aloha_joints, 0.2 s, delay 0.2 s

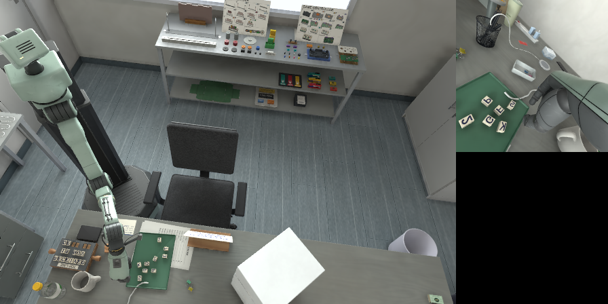R joints 4 30 86 -15 -84 23, 748 -88 94, -2 0 -100, 87 -50 -2, 14, tips 19 33 149, 20 80 150, 8 52 90, -13 48 79. Torso joints 578. Base. Camera 1165 103 1500, -43 35 -84, 57 82 5
[0.078, 0.523, 1.509, -0.265, -1.462, 0.394, 0.12, 0.019, 0.033, 0.149, 0.020, 0.080, 0.150, 0.008, 0.052, 0.090, -0.013, 0.048, 0.079, 0.578, 0.000, 0.000, 0.000]

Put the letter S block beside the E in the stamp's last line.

[0.046, 0.576, 1.346, -0.275, -1.338, 0.436, 0.13, 0.019, 0.033, 0.149, 0.020, 0.080, 0.150, 0.008, 0.052, 0.089, -0.013, 0.049, 0.080, 0.578, 0.000, 0.000, 0.000]
